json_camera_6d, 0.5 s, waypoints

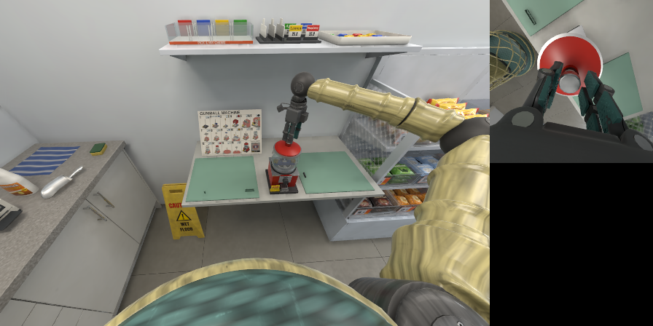R 216 -127 771, 0 72 69, 66 -52 54, 38. Base. Head -14 44. Camera 763, 0 -72 -69
{"arm": {"position": [0.216, -0.127, 0.771], "rotation": [-0.748, -0.459, 0.479, 0.664, -0.517, 0.540], "gripper": 0.038}, "base": [0.000, 0.000, 0.000], "head": [-0.242, 0.768]}

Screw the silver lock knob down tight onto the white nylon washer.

{"arm": {"position": [0.206, -0.125, 0.771], "rotation": [-0.745, -0.463, 0.480, 0.667, -0.517, 0.536], "gripper": 0.038}, "base": [0.000, 0.000, 0.000], "head": [-0.242, 0.768]}
